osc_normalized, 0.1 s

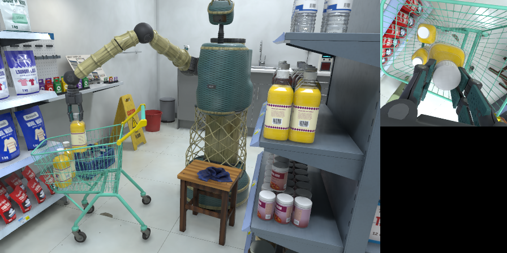R 802 -626 763, 0 1 -100, -52 85 1, 40. Base. Camera 1943 591 1195, -88 -38 -29, -40 92 2

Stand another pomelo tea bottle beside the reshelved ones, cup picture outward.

[0.011, 0.032, 0.143, 0.009, -0.006, 0.006, 0.46, 0.000, 0.000, 0.000]
